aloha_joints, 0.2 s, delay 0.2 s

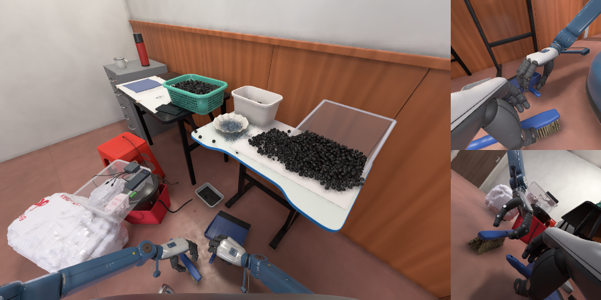R joints 6 17 -50 62 -37 23 44, 510 52 61, 29 44 -85, 40 75 53, 54, tips 22 29 176, 30 104 178, 6 105 178, -18 106 173, -39 109 155. L joints 18 46 -72 79 -62 19 118, 456 198 86, -21 -31 -93, -71 70 -8, 52, tips 22 -32 176, 30 -104 178, 6 -106 177, -18 -106 173, -39 -109 155. Torso joints 36. Head 0 40. Camera 139 1 1159, 76 0 -65, 0 -100 0
[0.321, 0.798, -1.250, 1.373, -1.084, 0.329, 2.067, 0.38, 0.022, -0.032, 0.176, 0.030, -0.104, 0.178, 0.006, -0.106, 0.177, -0.018, -0.106, 0.173, -0.039, -0.109, 0.155, 0.108, 0.290, -0.873, 1.080, -0.649, 0.406, 0.760, 0.40, 0.022, 0.029, 0.176, 0.030, 0.104, 0.178, 0.006, 0.105, 0.178, -0.018, 0.106, 0.173, -0.039, 0.109, 0.155, 0.036, 0.000, 0.699]

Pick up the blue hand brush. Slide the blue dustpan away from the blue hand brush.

[0.289, 0.750, -1.204, 1.295, -1.050, 0.363, 1.986, 0.41, 0.021, -0.028, 0.176, 0.030, -0.105, 0.178, 0.006, -0.106, 0.178, -0.018, -0.107, 0.173, -0.039, -0.109, 0.155, 0.113, 0.273, -0.869, 1.050, -0.650, 0.411, 0.746, 0.41, 0.021, 0.028, 0.176, 0.030, 0.106, 0.178, 0.006, 0.106, 0.178, -0.018, 0.106, 0.173, -0.039, 0.109, 0.155, 0.036, -0.001, 0.700]
